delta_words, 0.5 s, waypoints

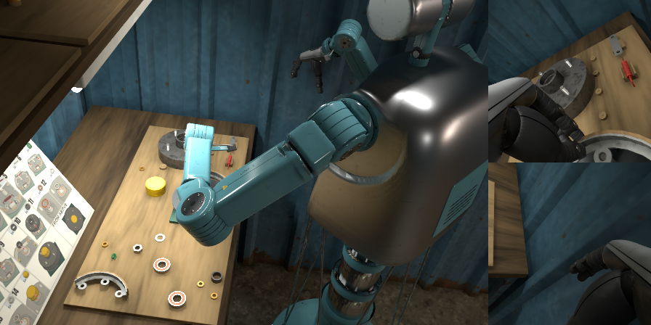R 253 709 1299, 0 100 0, -65 0 76, 96, tips 15 -12 123, 21 106 124, 4 106 125. L -68 868 1025, 6 100 3, 31 1 -95, 0, tips 14 -38 124, 20 -52 126, 3 -53 125. Base. Camera 962, 5 63 77, 100 -7 0

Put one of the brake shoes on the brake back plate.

L down 9 tipaway 0t506473488i499518491m502508496 B500500500
